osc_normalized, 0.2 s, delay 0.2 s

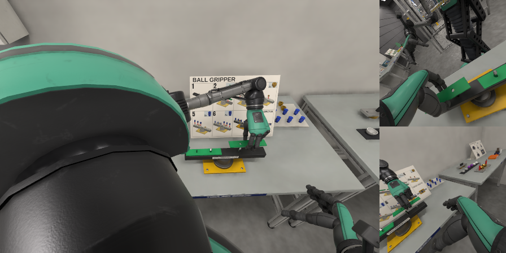R 383 45 176, -1 76 -65, 100 1 -1, 96, tips 15 -12 123, 21 106 124, 4 106 125, -13 107 122, -28 104 102. L 450 285 130, -3 -4 -100, 43 90 -5, 28, tips 15 -24 124, 23 -67 125, 6 -68 125, -10 -42 57, -22 -41 52. Base. Head 58 46. Camera 45 68 637, 37 59 -72, 85 -53 0

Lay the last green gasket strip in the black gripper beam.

[0.000, 0.000, 0.000, 0.000, 0.000, 0.000, -1.00, 0.000, 0.000, 0.000, 0.000, 0.000, 0.000, 0.000, 0.000, 0.000, 0.000, 0.000, 0.000, 0.000, 0.000, 0.000, 0.004, 0.000, -0.002, -0.002, -0.005, -0.004, 0.71, 0.000, 0.000, 0.000, 0.000, 0.000, 0.000, 0.000, 0.000, 0.000, 0.000, 0.000, 0.000, 0.000, 0.000, 0.000, 0.000, 0.000, 0.000, 0.000, 0.000]
